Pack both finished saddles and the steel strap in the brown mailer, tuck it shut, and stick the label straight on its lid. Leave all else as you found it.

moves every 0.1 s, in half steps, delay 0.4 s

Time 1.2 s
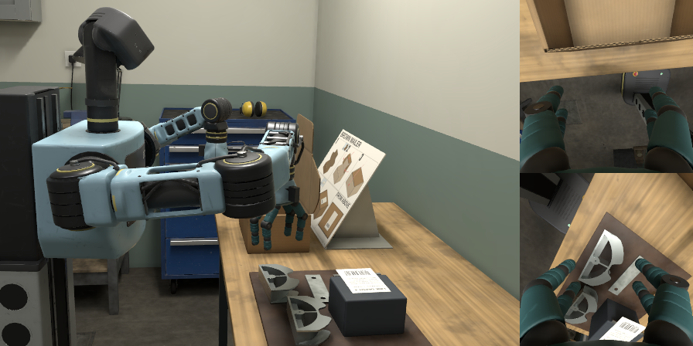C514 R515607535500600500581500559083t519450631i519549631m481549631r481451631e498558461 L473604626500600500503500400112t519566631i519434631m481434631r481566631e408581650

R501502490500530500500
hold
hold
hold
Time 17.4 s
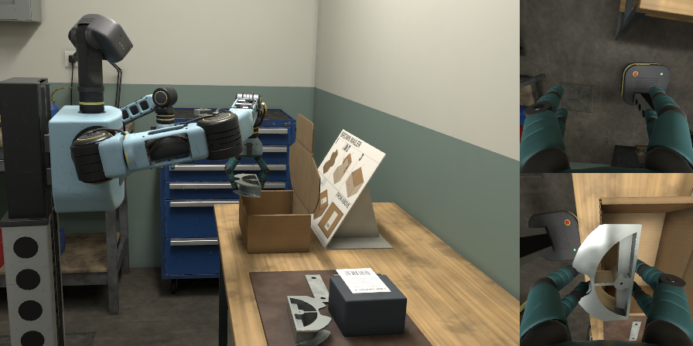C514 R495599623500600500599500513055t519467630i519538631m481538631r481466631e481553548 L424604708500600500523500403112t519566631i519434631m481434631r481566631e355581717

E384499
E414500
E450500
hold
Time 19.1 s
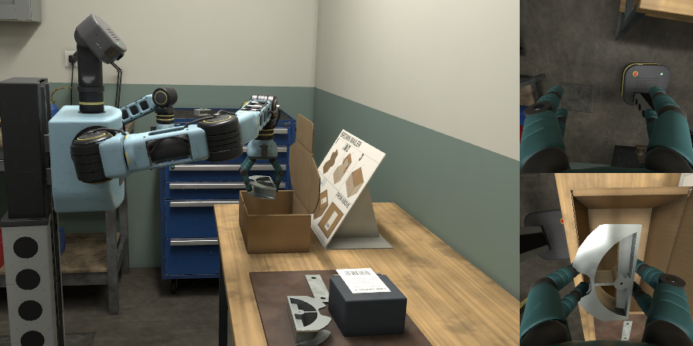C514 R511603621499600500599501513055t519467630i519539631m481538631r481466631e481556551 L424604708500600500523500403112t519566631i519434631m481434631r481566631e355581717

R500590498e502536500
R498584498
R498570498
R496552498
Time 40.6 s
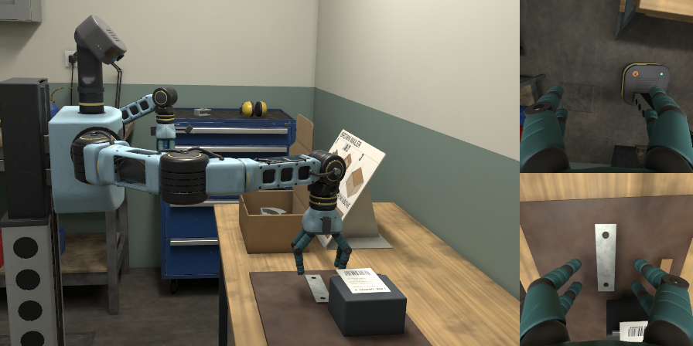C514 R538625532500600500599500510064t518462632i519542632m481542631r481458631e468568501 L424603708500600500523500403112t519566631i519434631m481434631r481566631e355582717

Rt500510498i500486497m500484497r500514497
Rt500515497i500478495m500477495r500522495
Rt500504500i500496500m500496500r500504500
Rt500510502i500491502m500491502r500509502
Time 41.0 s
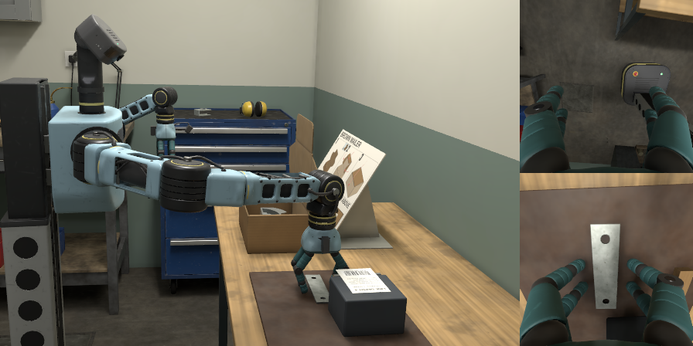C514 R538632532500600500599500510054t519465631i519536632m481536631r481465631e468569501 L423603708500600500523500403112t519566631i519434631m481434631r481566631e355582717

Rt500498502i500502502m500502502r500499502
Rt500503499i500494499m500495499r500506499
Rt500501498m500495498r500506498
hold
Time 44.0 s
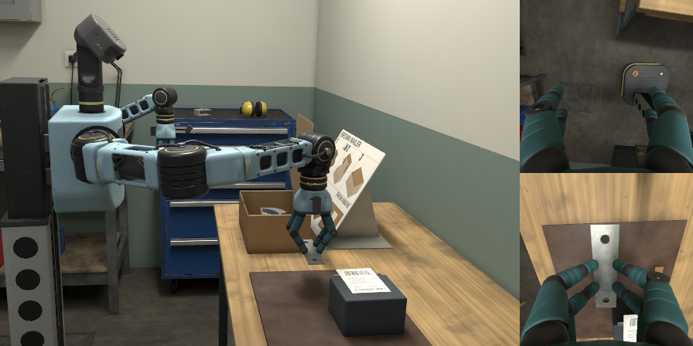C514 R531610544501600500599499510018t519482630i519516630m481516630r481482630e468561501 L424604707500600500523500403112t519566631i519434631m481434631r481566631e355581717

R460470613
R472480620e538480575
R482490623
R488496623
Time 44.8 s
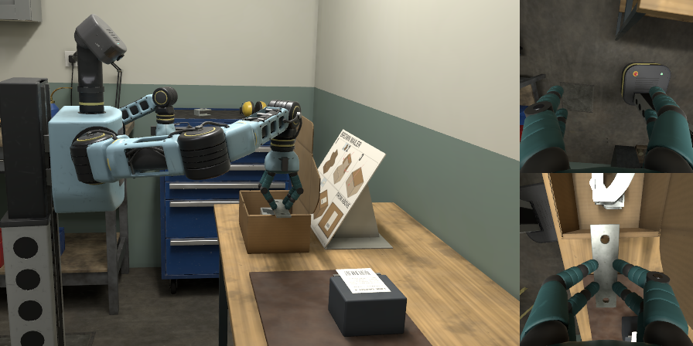C514 R517599586500600499599501511018t519482630i519516630m481516630r481482630e478555521 L424604708500600500523500403112t519566631i519434631m481434631r481566631e355581717

R491516612
R490534595
R493562562
R495578530
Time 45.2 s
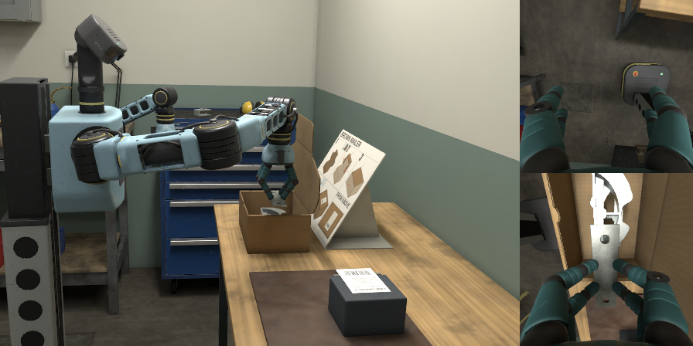C514 R515599608499600499599501512018t519482630i519516630m481516630r481482630e482555540 L424604708500600500523500403112t519566631i519434631m481434631r481566631e355582717

R499576506
R500560498
R498534496
hold
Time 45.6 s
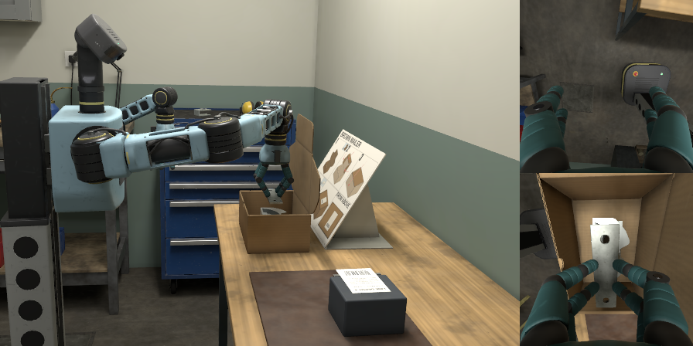C514 R514608621499600499599501512018t519482630i519516630m481516630r481482630e482558552 L423604708500600500524500403112t519566631i519434631m481434631r481566631e355581717

hold
hold
R498498498
hold
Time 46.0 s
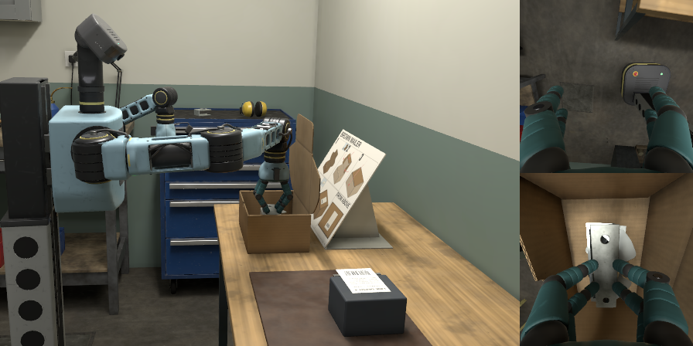C514 R514616621499600500599501512018t519482630i519516630m481516630r481482630e482562551 L424604708500600500523500403112t519566631i519434631m481434631r481566631e355581717

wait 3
Rt500506498i500488496m500488495r500514495 Lt500488500i500512500m500512500r500488500
Rt500498500i500499499m500499499r500503498
Rt500489501i500511501m500511501r500491500 Lt500489500i500511500m500511500r500489500
Rt500486501i500516501m500516501r500486501 Lt500499500i500501500m500501500r500500499
Ri500516501m500517501r500485501 Lt500491501i500513502m500513502r500487502
Ri500510501m500510501r500491501 Lt500497500i500504500m500504500r500496500
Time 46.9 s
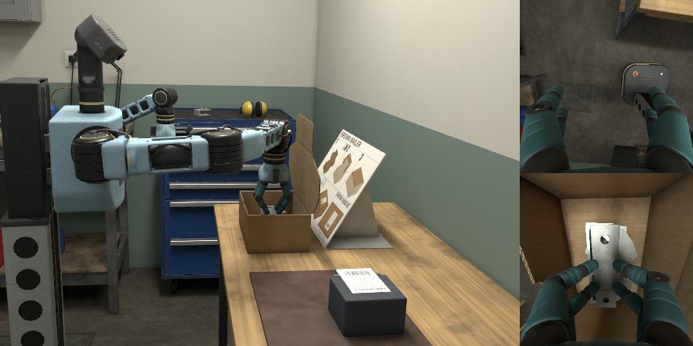C514 R514616621500600500599500512018t519482630i519516630m481516630r481482630e482562551 L424604708500600500523500403099t519557632i519442632m481442632r481558632e355581717

Rm500504500 Lt500490500i500516501m500516501r500483501
Lt500501499i500499499m500499499r500501499
Lt500491500i500512500m500512500r500487500
Lt500504500i500494499m500494499r500506499
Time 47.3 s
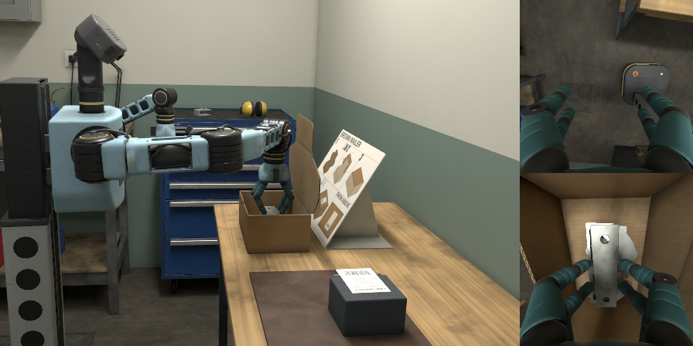C514 R514616621500600500599500512044t519469631i519529631m481530631r481470631e482562551 L423604708500600500523500403087t519551632i519448632m481448632r481552632e355581717

Lt500503500i500495499m500495499
R498498496
Lr500505499
hold
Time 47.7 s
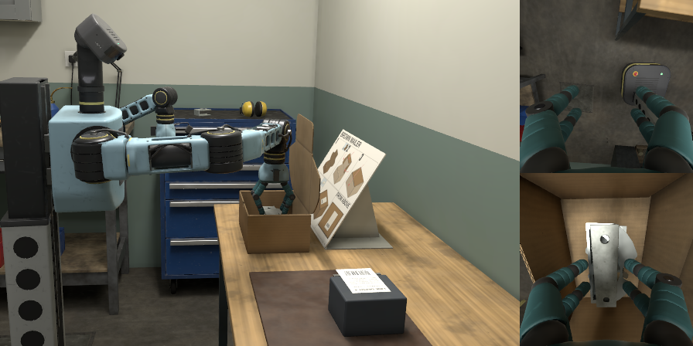C514 R514616621500600500599500512048t519468631i519532631m481532631r481468631e482562551 L424604708500600500523500403073t519545632i519457632m481457632r481543632e355581717

R498474498
R498434498e496468504
R494402498501496494500e494450499
R491392493503492486500e493444485
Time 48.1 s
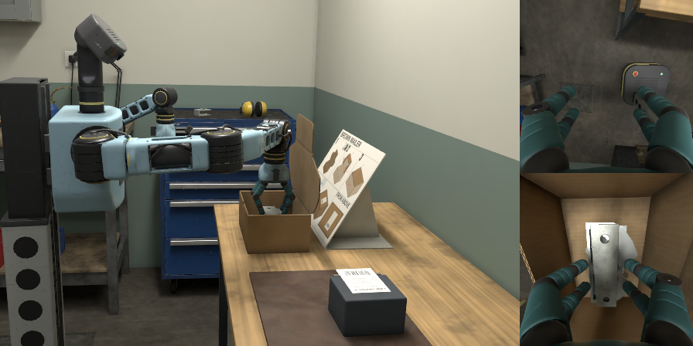C514 R514616621500600500599500512048t519468631i519532631m481532631r481468631e482562551 L424604708500600500523500403083t519550632i519450631m481450631r481550631e355581717

R485398489508486477500
R483404487510484471500
R481408484511482467500
R479410486511480467500
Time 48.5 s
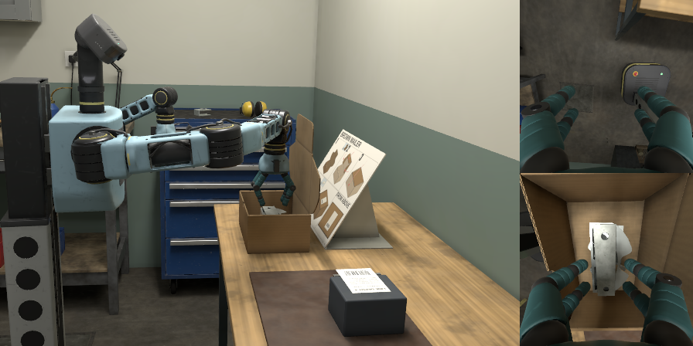C514 R513603621503600501599497514048t519468631i519532631m481532631r481468631e481555550 L424604708500600500523500403084t519550632i519450631m481450631r481551631e355581717

R479410486511478465500
R479410486513478465500e484462452
R479410484513480465500
R479410484513480467500
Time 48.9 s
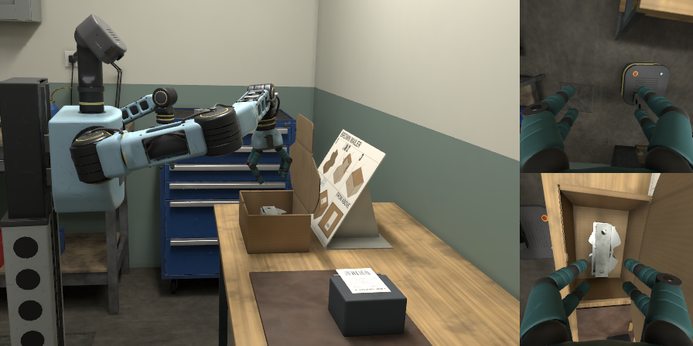C514 R511588619519598508595479522048t519468631i519532631m481532631r481468631e480548541 L424604708500600500524500403084t519550632i519450631m481450631r481551631e355581717

R479412484511480467500
R481412484511480465500
R481412484511480465500
R481412484513480465500e477480458
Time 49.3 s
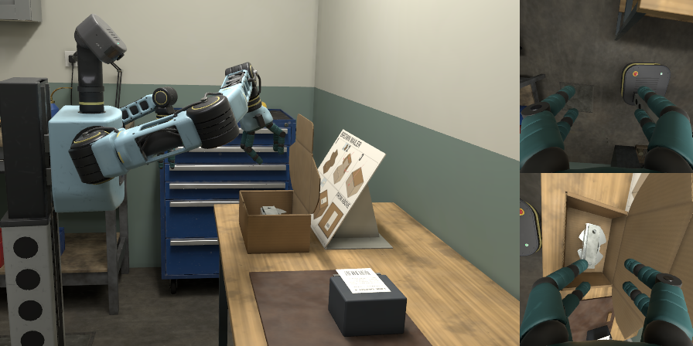C514 R508570617540589521583455532048t519468631i519532631m481532631r481468631e477542532 L423604708500600500523500403084t519550632i519450631m481450631r481551631e355581717

R483428487510484473500
R491456491505490482500
hold
hold
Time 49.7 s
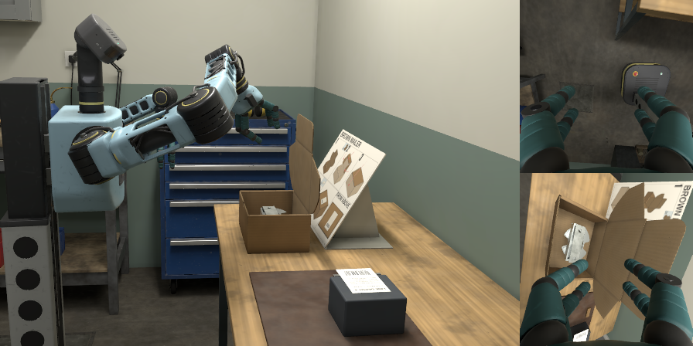C514 R505556615553579531569438537048t519468631i519532631m481532631r481468631e474538525 L424604708500600500524500403084t519550632i519450631m481450631r481551631e355581717

hold
hold
hold
hold
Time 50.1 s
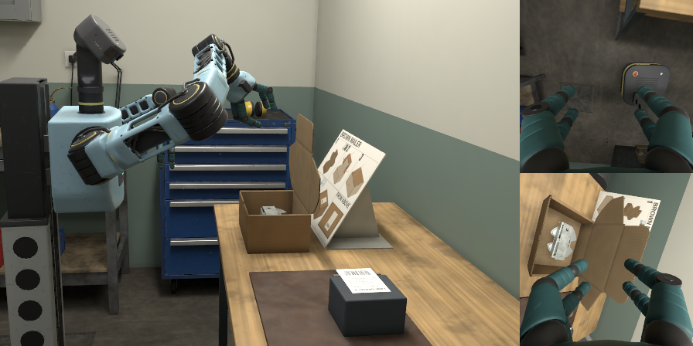C514 R504549614559572537560430539048t519468631i519532631m481532631r481468631e472537523 L424604708500600500523500403084t519550632i519450631m481450631r481551631e355582717

L496498496
hold
hold
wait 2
L502498496500502498500
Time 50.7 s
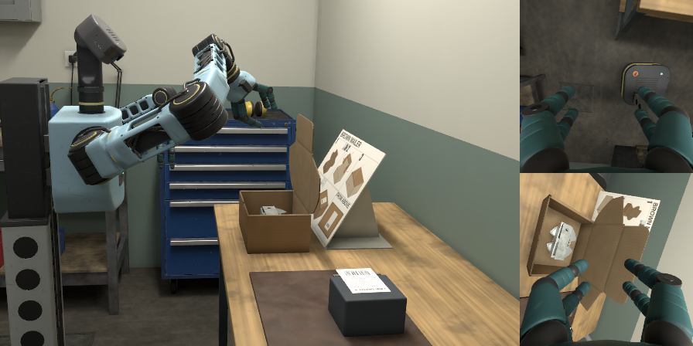C514 R504549614559572537560430539048t519468631i519532631m481532631r481468631e472537523 L423603707500600500523500403084t519550632i519450631m481450631r481551631e355582717

L509500493498506496500
L519502488495512492500
L534504481493520487500e516508505
L546506474491526483500e523514508
L559506467490534477500e529516509
L570504460490542473500e537520509
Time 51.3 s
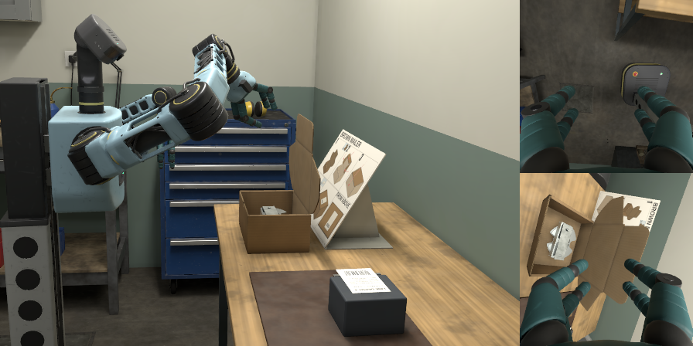C514 R504549614559572537560430539048t519468631i519532631m481532631r481468631e472537523 L425604707502600499520498402084t519550632i519450631m481450631r481551631e356582717

L580500455491548467500e543516510
L589496447491554463500e545514512
L593492440493558459500e549510512
L596486434496562455500e555508511
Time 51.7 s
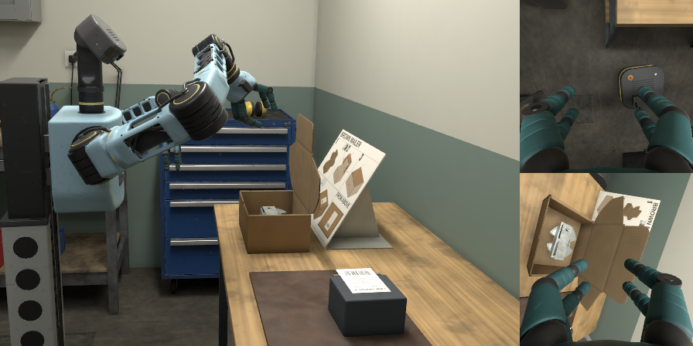C514 R504549614559572537560430539048t519468631i519532631m481532631r481468631e472537523 L433605702511599493504492400084t519550632i519450631m481450631r481551631e361584719

L596480430500564452500e553504511
L596476430504566450500e551498512
L592472431509566447500e549490510
L588468435513564445500e547488508
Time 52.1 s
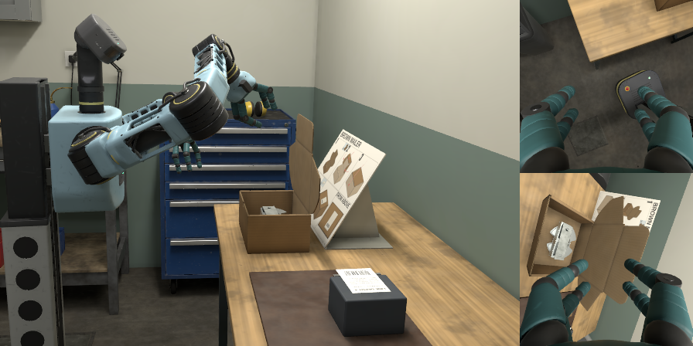C514 R504549614559572537560430539048t519468631i519532631m481532631r481468631e472537523 L452604692529594481465492407084t519550632i519450631m481450631r481551631e369585722

L583466441517562445500e546484508
L579466446521558444500e538482507
L572466456523554444500e530474507
L567466468525550444500e522466506
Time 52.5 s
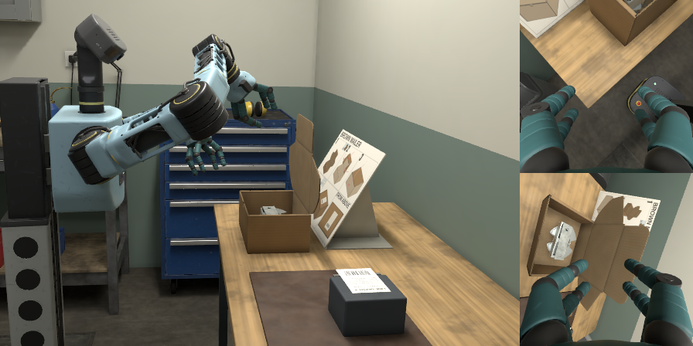C514 R504549614559572537560430539048t519468631i519532631m481532631r481468631e472537523 L467601682543586472435508425084t519550632i519450631m481450631r481551631e378581724

L560466479527544444500e512460505
L553466490529538446500e506456504
L548468500530532448500e498458506
L542468508530528450500e496466504
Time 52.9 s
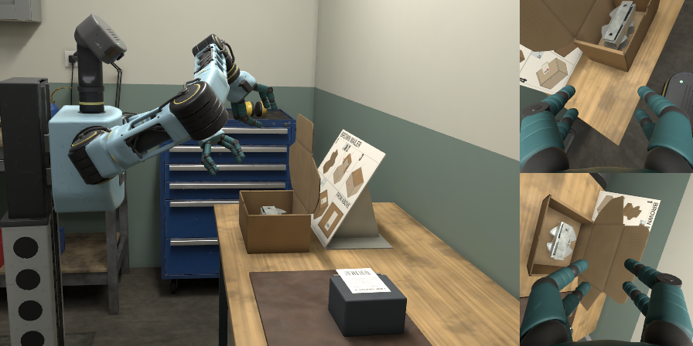C514 R504549614559572537560430539048t519468631i519532631m481532631r481468631e472537523 L481595673558574465421540454084t519550632i519450631m481450631r481551631e385578726

L535468515528522452500e490474503
L530470521528518456500e488482503
L524472522525514460500e488484503
Re500498500 L520474520523512466500e488486499
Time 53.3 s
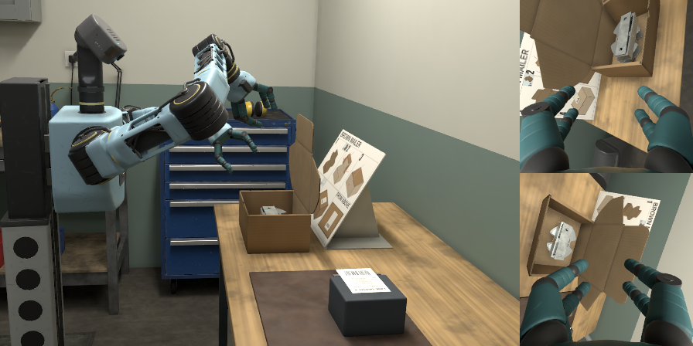C514 R504549614559572537560430539048t519468631i519532631m481532631r481468631e472537523 L491589672570561462430569482084t519550632i519450631m481450631r481551631e385571726

L516478519519510469500e490490499
L513480517516506475500e492494499
L509484515514504479500e492496499
L505488510509502485500e494498499
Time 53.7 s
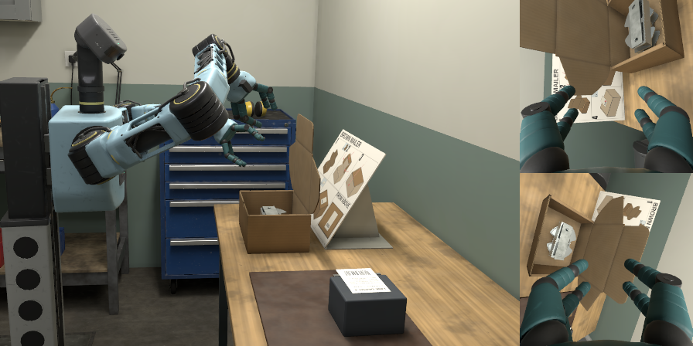C514 R504549614559572537560430539048t519468631i519532631m481532631r481468631e472536522 L497583676581546463452587503084t519550632i519450631m481450631r481551631e383568726

L501492506507502491500e498500500
Le500500500
hold
hold
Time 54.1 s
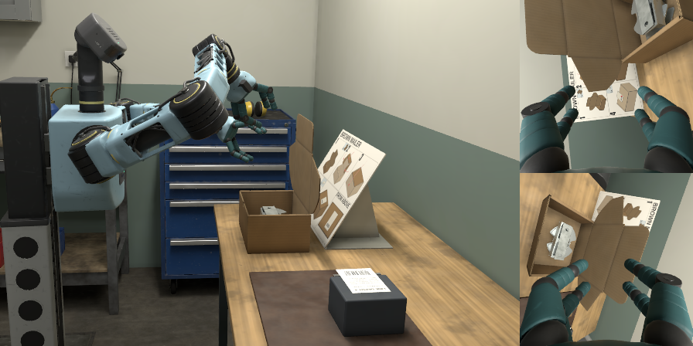C514 R504549614559572537560430539048t519468631i519532631m481532631r481468631e472536522 L499580679585538464464592513084t519550632i519450631m481450631r481551631e381566726

hold
R512474501t500494500i500506500m500506500r500494500 L492506455497498494500
R528450506t500482500i500518500m500518500r500482500 L485514412495498488500
R539434509i500518500m500518500r500482500 L480518380493500483500
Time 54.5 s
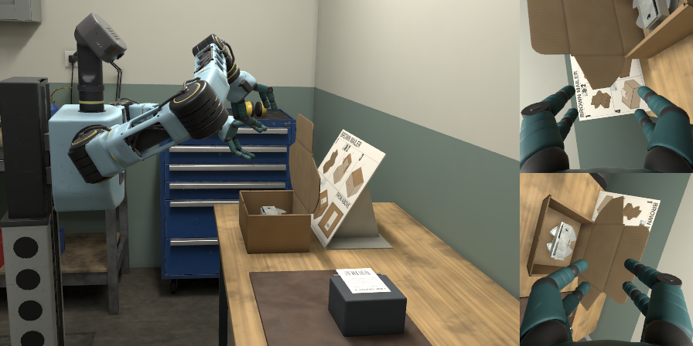C514 R504549614559572537560430539048t519468631i519532631m481532631r481468631e472536522 L500580680586537464466593515084t519550632i519450631m481450631r481551631e381566726

R545434512502500500500t500487500 L481518372492502481500
R553440515 L493516371492502481500
R563448517 L511514374491500483500
R578462523 L534514380493500487500
